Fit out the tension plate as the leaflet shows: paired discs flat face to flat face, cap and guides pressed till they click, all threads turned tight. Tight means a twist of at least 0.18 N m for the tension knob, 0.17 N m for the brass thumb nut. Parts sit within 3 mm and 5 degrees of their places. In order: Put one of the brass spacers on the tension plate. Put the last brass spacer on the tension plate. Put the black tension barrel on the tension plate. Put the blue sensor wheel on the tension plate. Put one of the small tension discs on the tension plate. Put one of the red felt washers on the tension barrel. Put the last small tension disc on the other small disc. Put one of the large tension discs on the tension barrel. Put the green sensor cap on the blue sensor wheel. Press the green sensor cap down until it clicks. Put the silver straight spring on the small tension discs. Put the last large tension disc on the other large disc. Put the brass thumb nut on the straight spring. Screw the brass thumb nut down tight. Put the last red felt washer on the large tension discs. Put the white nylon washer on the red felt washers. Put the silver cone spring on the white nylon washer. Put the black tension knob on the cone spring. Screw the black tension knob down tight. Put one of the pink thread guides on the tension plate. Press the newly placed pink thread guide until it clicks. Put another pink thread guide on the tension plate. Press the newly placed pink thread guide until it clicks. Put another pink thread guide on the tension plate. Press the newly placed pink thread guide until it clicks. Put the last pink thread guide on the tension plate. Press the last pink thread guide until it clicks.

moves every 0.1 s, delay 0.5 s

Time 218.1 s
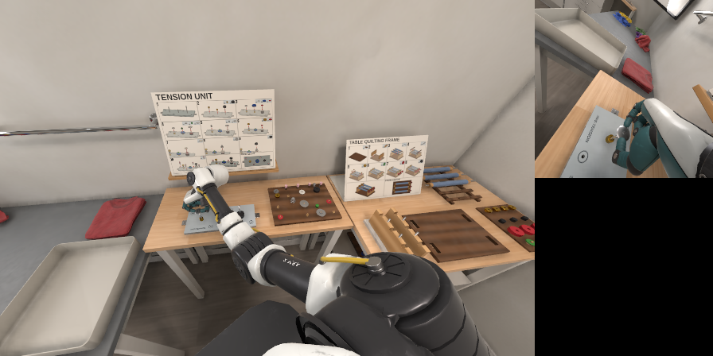C542 R428654363500600500400500501012t518528606i518565608m506545564r490542557l478541552e492613298 E463541

hold
hold
hold
Rt499501500i500495498
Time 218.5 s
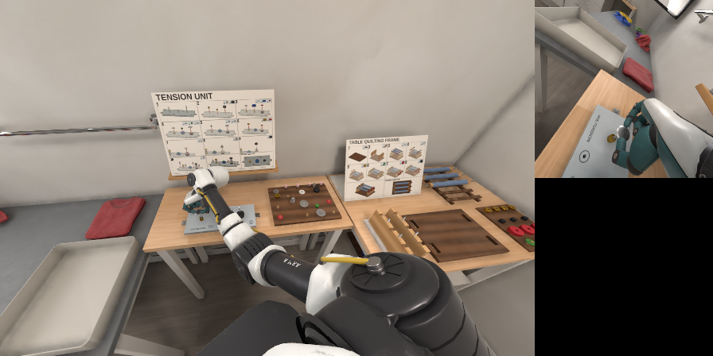C542 R428656363500600500400500501012t518528606i518565608m506545564r490542557l478541552e492614298 E463541

hold
R501498499
hold
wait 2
R500509499
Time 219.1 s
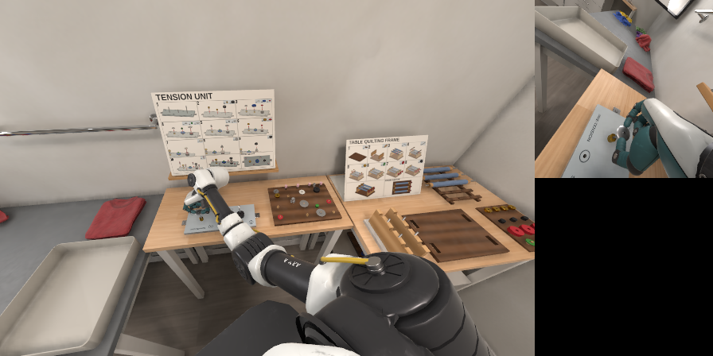C542 R428656363500600500400500501012t518528607i517565608m506545564r490542557l478541552e492614298 E463541

R500518499
R500519498
R500514499t500501499i501497498
R500507499i500499500
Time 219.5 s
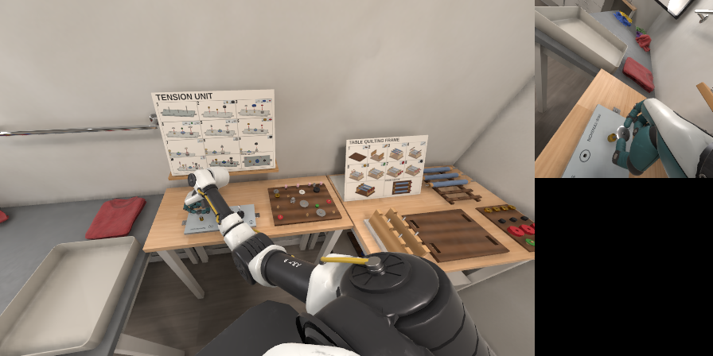C542 R428656363500600500400500501012t518528607i518564608m506545564r490542557l478541552e492614298 E463541

Rt500499500i500501500
Rt499496500i499503500
Rt499494502i499505500
Rt499493501i499509500m500499505r500498503l500500502
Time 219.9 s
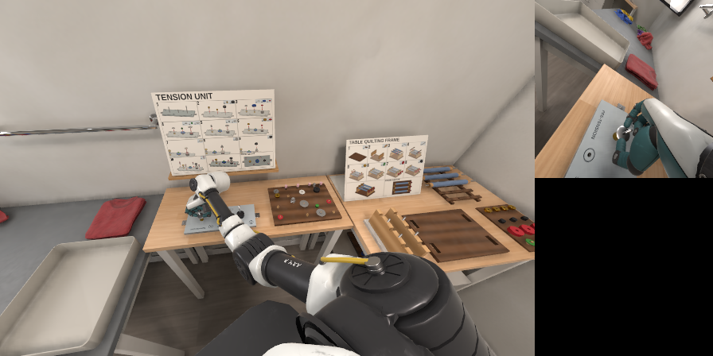C542 R428664363500600499400500501012t518528607i518564608m506545564r490542557l478541552e493614298 E463541

Rt499496499i499506500m500499507r500497504l500500503
R500498498m500499507r500499506l500499503
Rt500500499m500500505r500500505l501497504
R500497499t500501500i500499500m500500504r500500504l501498505
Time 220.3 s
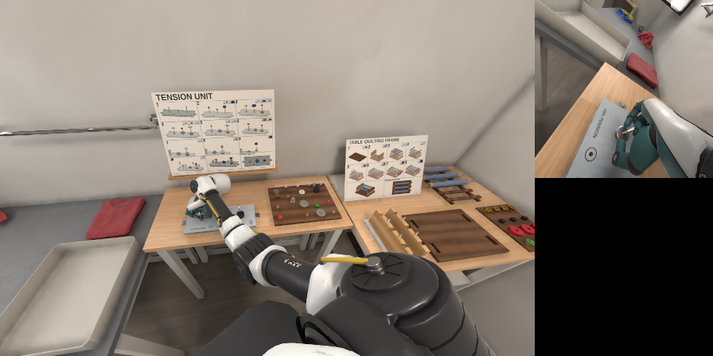C542 R428664363500600500400500501017t517524608i517567608m506545564r490542557l478541552e493614298 E463541

R501491500500504500500t500504499i500497499m500500501r500500501l501499503
R505484503500508500500t500503500i500497500m500500501r500500501l500500502
R517482508500512500500t500502499i500498499
R529483513500514500500t500499500i500500501
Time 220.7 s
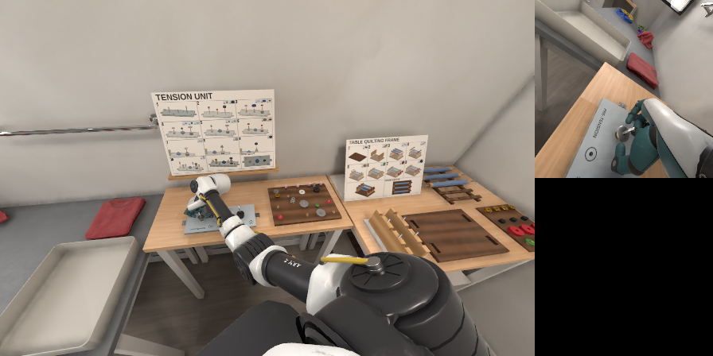C542 R428664363500600500400500501023t516520607i516573608m506543571r490540563l478541555e493614298 E463541

R540483507500511499500t500501499i500498499m500500499
R545481497t500499500i500500501m500500501
R548480489500500500500t501500500
R548481485500497500500m500500501
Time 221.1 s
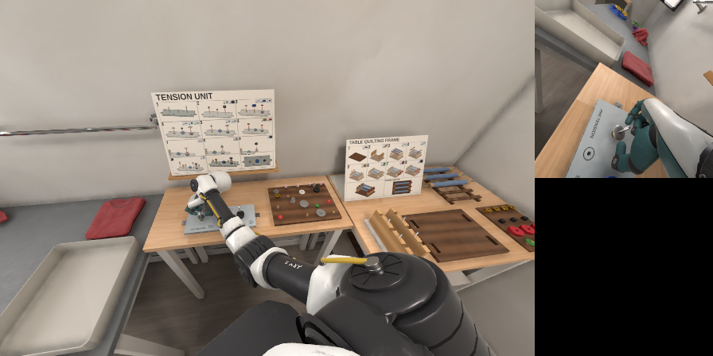C542 R432660365500600500401500512019t516523606i517570607m506543574r490540566l478539559e495616296 E463541

R549485485500495500500
R551490489499494500500i500500499
R551497495499495500500
R552503500499495499500
